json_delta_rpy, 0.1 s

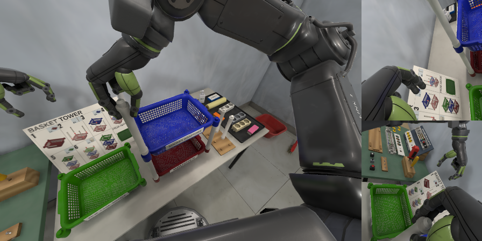R 312 74 515, -6 7 -100, 26 97 5, 12, tips 15 28 124, 25 56 126, 6 55 125, -10 43 56, -22 42 51. L 458 373 457, -1 0 -100, -82 57 1, 65, tips 15 -7 124, 24 -87 125, 6 -87 125, -10 -40 66, -22 -39 59. Base. Head -10 47. Camera 102 -12 693, 67 -12 -73, -17 -98 0

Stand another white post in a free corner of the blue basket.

{"right": {"position": {"x": 0.2, "y": 0.4, "z": -4.1}, "grip": 0.00}, "left": {"position": {"x": -0.1, "y": 0.3, "z": -0.1}}}
